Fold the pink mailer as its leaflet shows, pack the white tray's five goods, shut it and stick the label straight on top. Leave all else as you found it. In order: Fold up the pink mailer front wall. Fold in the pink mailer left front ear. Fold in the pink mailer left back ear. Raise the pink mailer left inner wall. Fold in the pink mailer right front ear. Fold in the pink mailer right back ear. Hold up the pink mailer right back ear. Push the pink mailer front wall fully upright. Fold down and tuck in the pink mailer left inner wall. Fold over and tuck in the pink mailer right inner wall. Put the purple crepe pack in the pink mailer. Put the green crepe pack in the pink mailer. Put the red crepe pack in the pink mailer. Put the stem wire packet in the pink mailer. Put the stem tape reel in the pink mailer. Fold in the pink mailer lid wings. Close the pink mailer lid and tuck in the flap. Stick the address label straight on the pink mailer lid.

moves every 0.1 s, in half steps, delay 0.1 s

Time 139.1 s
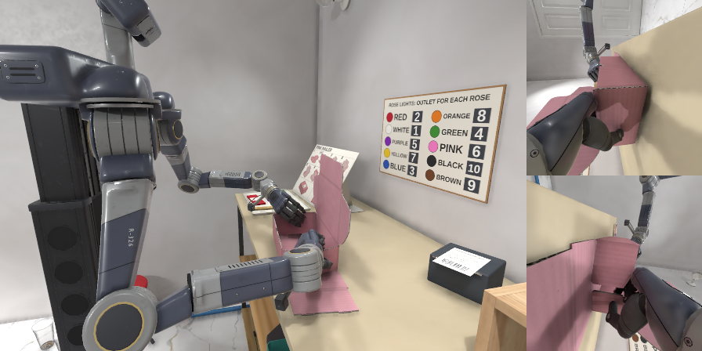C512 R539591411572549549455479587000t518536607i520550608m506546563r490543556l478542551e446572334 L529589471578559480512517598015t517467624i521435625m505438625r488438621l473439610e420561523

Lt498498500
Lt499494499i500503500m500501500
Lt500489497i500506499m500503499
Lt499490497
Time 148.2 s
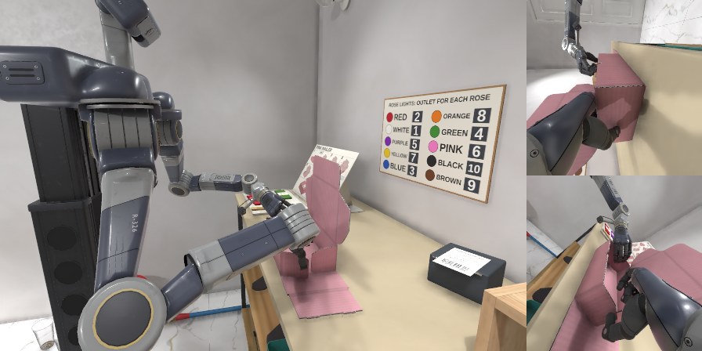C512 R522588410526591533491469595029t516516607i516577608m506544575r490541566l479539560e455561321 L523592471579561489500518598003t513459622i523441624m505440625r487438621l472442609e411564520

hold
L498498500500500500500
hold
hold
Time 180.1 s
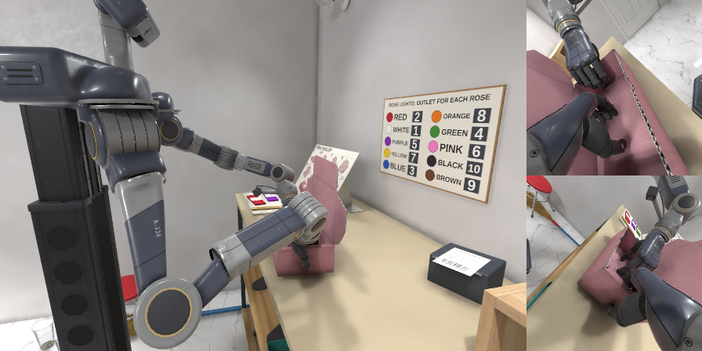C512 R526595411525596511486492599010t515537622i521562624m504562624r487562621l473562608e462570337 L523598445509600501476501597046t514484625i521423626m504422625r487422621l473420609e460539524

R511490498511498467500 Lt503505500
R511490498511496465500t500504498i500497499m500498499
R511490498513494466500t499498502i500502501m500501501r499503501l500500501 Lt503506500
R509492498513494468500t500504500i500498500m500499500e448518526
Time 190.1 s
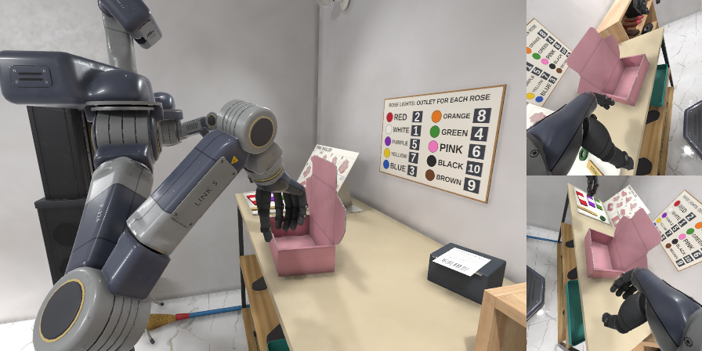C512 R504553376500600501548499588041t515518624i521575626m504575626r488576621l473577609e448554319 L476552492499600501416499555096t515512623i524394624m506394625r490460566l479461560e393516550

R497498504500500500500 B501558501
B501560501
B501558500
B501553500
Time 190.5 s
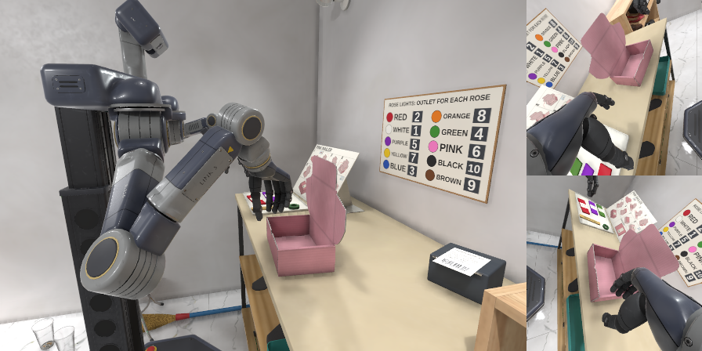C512 R499553402500600500548500588041t515518624i521575626m504575626r488576621l473577609e444554343 L471552518500600500416500555096t515512623i524394624m506394625r490460566l479461560e388516574

B501546501
B500535501
B500523501
hold
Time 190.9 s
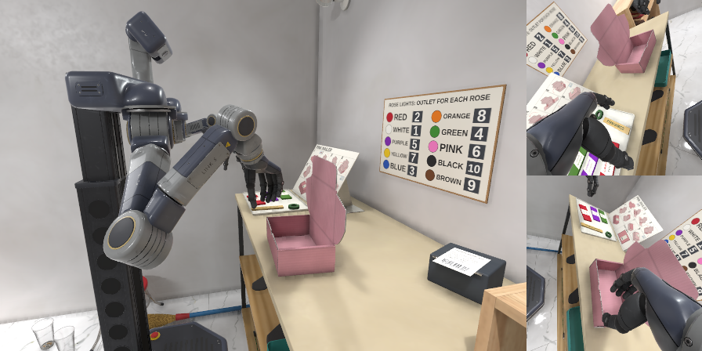C512 R496552421500600500548500588041t515518624i521575626m504575626r488576621l473577609e440554363 L468553537500600500416500554096t515512623i524394624m506394625r490460566l479461560e385516594

hold
hold
hold
hold
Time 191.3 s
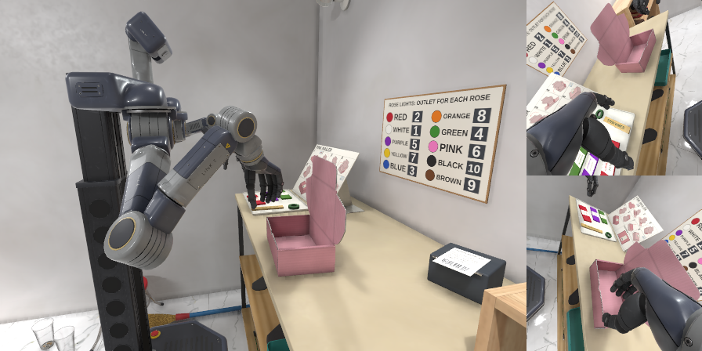C512 R496553420500600501548499588041t515518624i521575626m504575626r488576621l473577609e440554365 L468552536499600501416499555096t515512623i524394624m506394625r490460566l479461560e384516596

hold
hold
hold
hold
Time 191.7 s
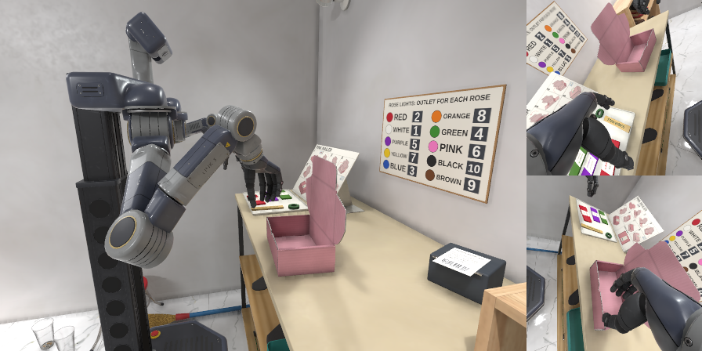C512 R496553421500600500548500588041t515518624i521575626m504575626r488576621l473577609e440554365 L467552538500600500416500554096t515512623i524394624m506394625r490460566l479461560e384516596

hold
hold
hold
hold
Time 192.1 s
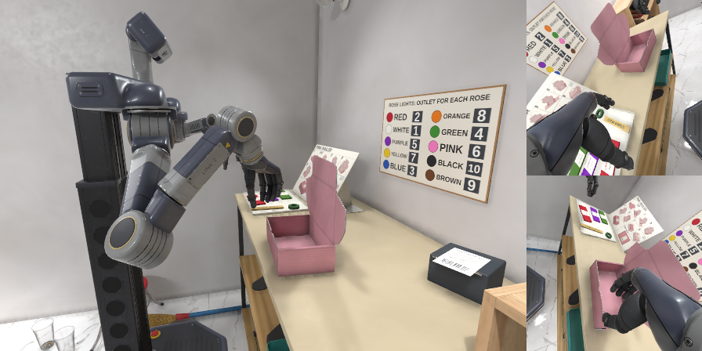C512 R496553421500600500548499588041t515518624i521575626m504575626r488576621l473577609e440554365 L467552537499600500416499554096t515512623i524394624m506394625r490460566l479461560e384516596

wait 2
E505502
E518507
E529511
E528511
hold
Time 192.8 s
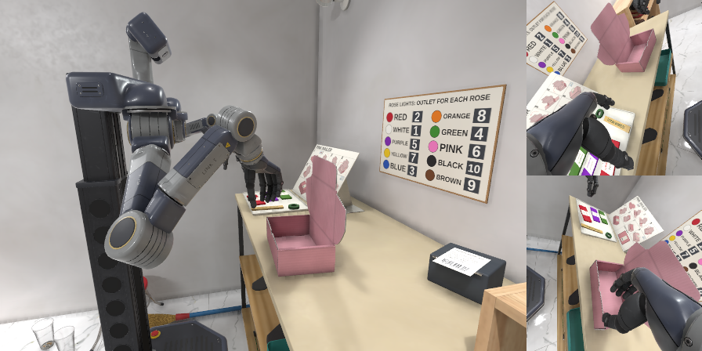C512 R496553421500600500548499588041t515518624i521575626m504575626r488576621l473577609e440554365 L467552537499600500416499554096t515512623i524394624m506394625r490460566l479461560e384516596

hold
hold
hold
hold
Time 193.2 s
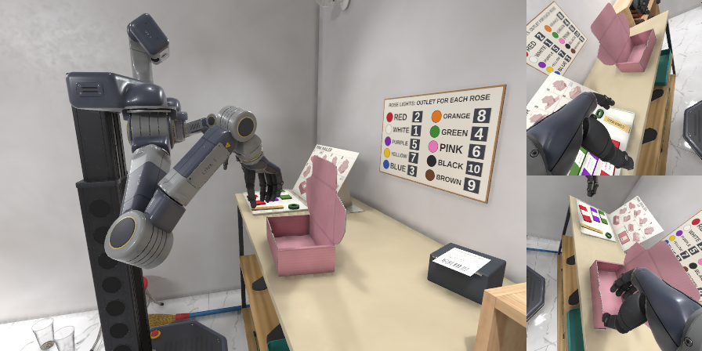C512 R496553421500600500548499588041t515518624i521575626m504575626r488576621l473577609e440554365 L467552537499600500416499554096t515512623i524394624m506394625r490460566l479461560e384516596

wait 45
R502498475 L509506516500494500500t500492502i500506502m500503500
R505498449 L525512534500486500500t500483502i500516502m500512500
R510500419 L539518553500476500500t500484501i500515501
R513500397 L550524570501468498500t500489500i500509499m500512500
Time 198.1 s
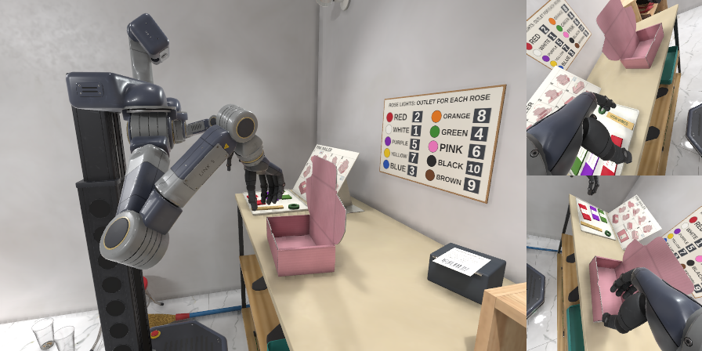C512 R497553413500600501547499588041t515518624i521575626m504575626r488576621l473577609e438554365 L471554542499600500412499548081t515500625i524406626m506402625r490460566l479461560e384517596

R515498380e475478479 L559530581501464498500t500497500i500501499m500510500e514506503
R515498374e481470475 L564532587500462500500t500498500i500503500m500505500e523504506
R515500380e491468478 L567532590501460498500t500498500i500501500m500499500e532508506
R513498393497498501500 L569532591501460498500t500489499i500505500m500502499r500500499l500500499e536510506
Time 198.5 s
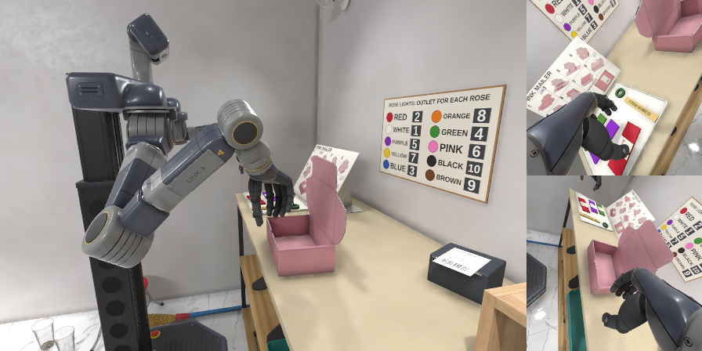C512 R500553391500600501548499588041t515518624i521575626m504575626r488576621l473577609e433551361 L483560558499600500403499526067t515494625i524411625m506412625r490460566l479461560e387518596

R508498418 L566534592503460499500t500499500i500502500m500503500l500500499e542510506
R506498445498500499500 L564534591503460499500t500490499i500507500m500508499r500500498l500500499e545512505
R503500473 L561542584501464498500t500505500i500499500m500501500r500500501l500500501e546516503
L552550570501470498500i500498500r500500501l500500501e542522499
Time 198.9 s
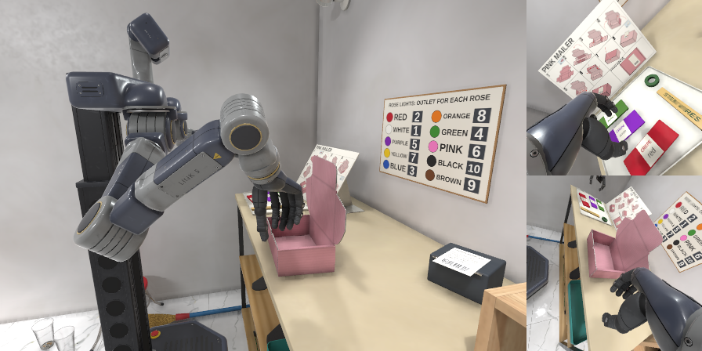C512 R503552371500600501547499588041t515518624i521575626m504575626r488576621l473577609e433545357 L499569580499600500400499493053t515486624i524417625m506417625r490460565l479461559e396521598

L533566547503480499500
L514574522503490499500
R498498499 L503564505
L498544499
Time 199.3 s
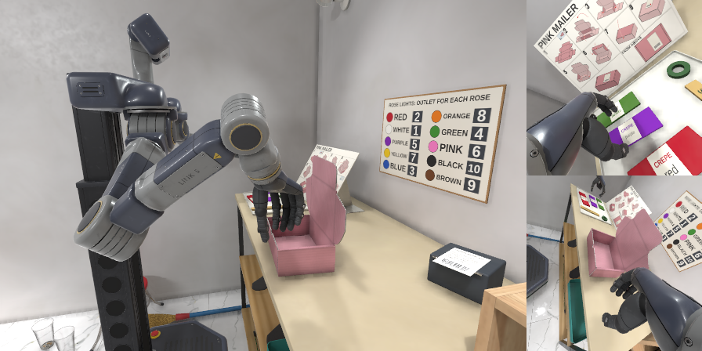C512 R503553371500600500547500588041t515518624i521575626m504575626r488576621l473577609e433545357 L506584589499600500402499480063t515492624i524414625m506414625r490460566l479461560e402528597

L498522499
hold
hold
hold
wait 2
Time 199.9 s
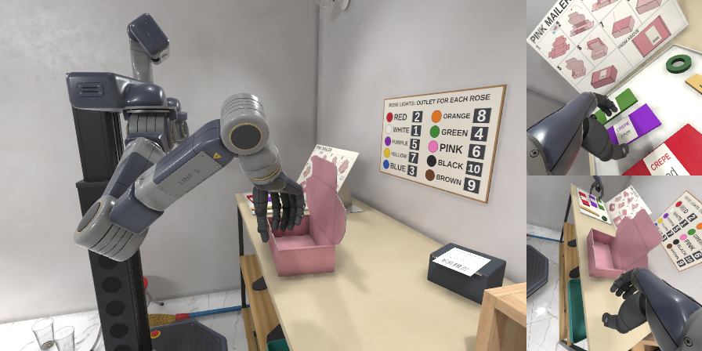C512 R503552371500600500547500588041t515518624i521575626m504575626r488576621l473577609e433545357 L506588589500600500402500481063t515492624i524414625m506414625r490460566l479461560e402531595

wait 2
L497512503499500504500
L494524506497500508500e512496502
R500498500 L493528508497500509500
L496528507499500508500
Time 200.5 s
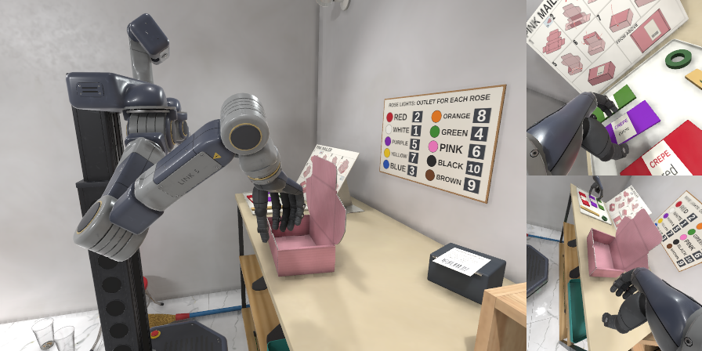C512 R503553371500600500547500588041t515518624i521575626m504575626r488576621l473577609e433545357 L505590589497600500402497480063t515492624i524414625m506414625r490460566l479461560e403531595

L497524503
L496518501
L490510499
L488502498
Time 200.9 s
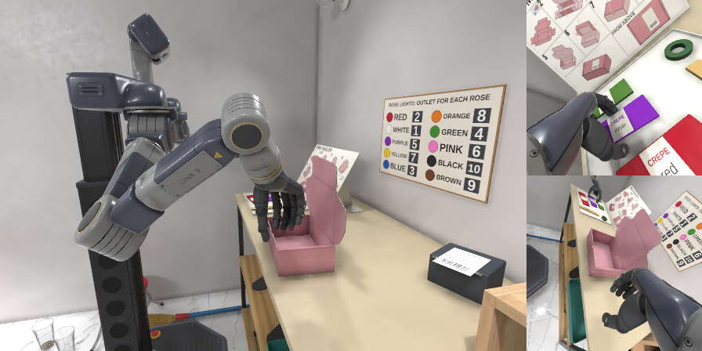C512 R503552371500600500547500588041t515518624i521575626m504575626r488576621l473577609e433544357 L504596590493600499402493481063t515492624i524414625m506414625r490460566l479461560e405532595

L496498499500500494500
R497500501 L504498501502500488500
L506506502501500490500
L502516501502500494500
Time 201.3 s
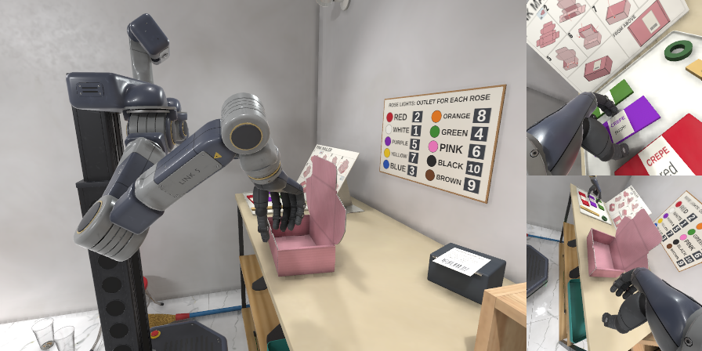C512 R503552371500600500547500588041t515518624i521575626m504575626r488576621l473577609e433545357 L504596590499600500402499480063t515492624i524414625m506414625r490460566l479461560e402534594

hold
L498504499
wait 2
Lt500495500i500504500m500504500
Lt500494500i500505500m500505500
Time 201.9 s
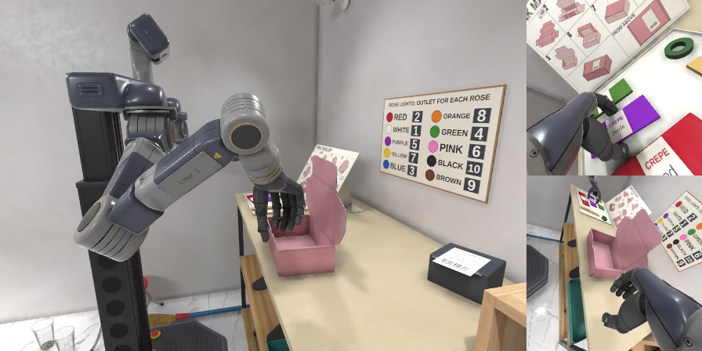C512 R503552371500600500547500588041t515518624i521575626m504575626r488576621l473577609e433545357 L505598590500600501402500480063t515492624i524414625m506414625r490460566l479461560e401536593

Li500505500m500505500
Lt500495500i500505500m500505500
Lt500496500i500505500m500505500
Lt500501500i500505500m500499500
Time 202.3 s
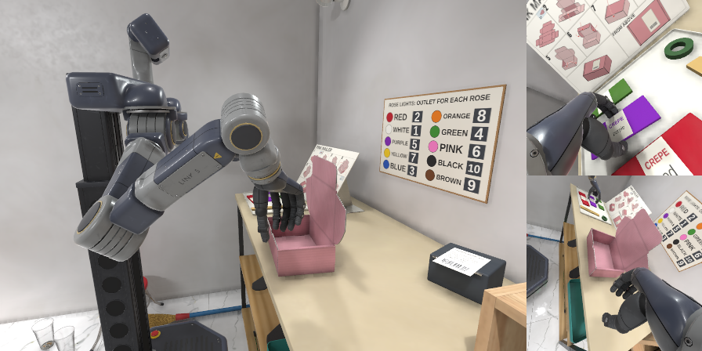C512 R503552371500600500547500588041t515518624i521575626m504575626r488576621l473577609e433545357 L505598590500600501402500480052t515487624i524420625m506420625r490460566l479461560e401536593

Lt500499500i500501500m501500500
Lt500493500i500502500m500503500r500500499l500500499
Lt501486499i499504500m500506499r500500497l501500497
Lt501484498i499506499m500507498
L499496502i499507499r500500497l501499497
L499476502t501485498i500509499m500508499r500500497
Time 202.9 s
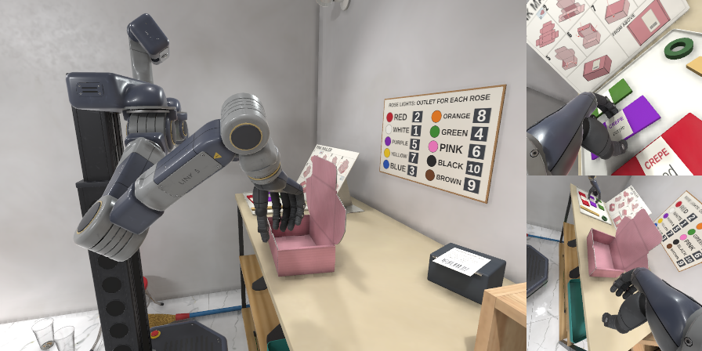C512 R503552371500600500547500588041t515518624i521575626m504575626r488576621l473577609e433545357 L505598590500600501402500480050t515486624i523420626m506421625r490460564l479461557e401536593

L499450497r500500497l500500498e501472511
L500426481r500500497l500500498e506460515
L503414461e510460514
L506418426498502499500t500485498i499508499r500499497l500499498e521468511
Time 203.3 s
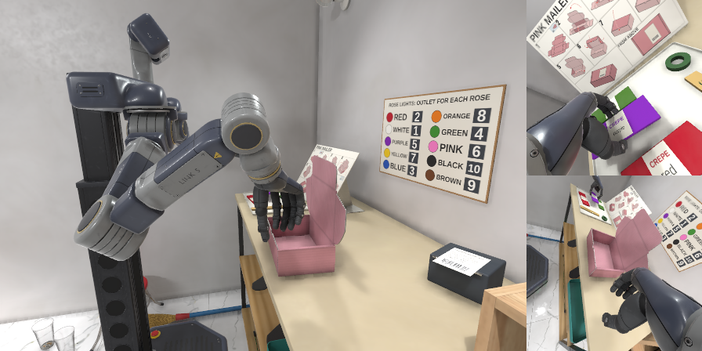C512 R503552371500600500547500588041t515518624i521575626m504575626r488576621l473577609e433545357 L505586588500600501402500480050t515486624i524421625m507421626r490460560l479460554e401531595

L507430399e537474508
L510444383500502500500e556482504
L510458377500504500500t501485498r500499498l500499498e573486497
L509474372e584496490
